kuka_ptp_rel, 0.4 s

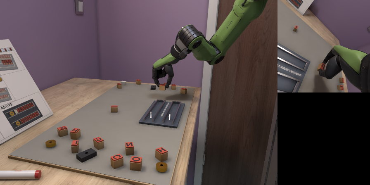R joints -12 40 133 -112 65, 334 -380 79, -16 -12 -98, 55 -84 1, 9, tips 15 30 123, 16 63 125, 6 45 63, -10 43 55. Torso joints 787. Base. Camera 886 349 320, -49 -82 -29, -86 51 0

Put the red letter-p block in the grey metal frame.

PTP_REL {A1 -0.29, A2 0.17, A3 0.06, A4 0.16, A5 0.24}
GRIP(0.0)
SET_base({forward 0.0, left 0.0, turn_left 7.19})
